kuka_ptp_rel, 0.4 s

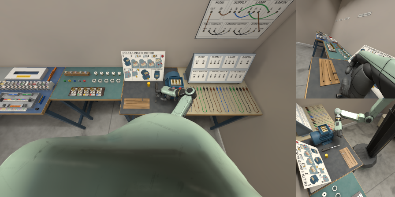R joints 17 15 83 61 -104 -71, 533 66 138, -14 42 -90, 33 88 35, 4, tips 22 40 129, 24 74 131, 8 52 90, -13 48 80. Torso joints 752. Base. Camera 92 20 914, 46 15 -88, 31 -95 0

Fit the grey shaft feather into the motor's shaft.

PTP_REL {A1 -2.87, A2 0.27, A3 0.97, A4 -4.32, A5 -1.45, A6 9.57}
GRIP(3.7)
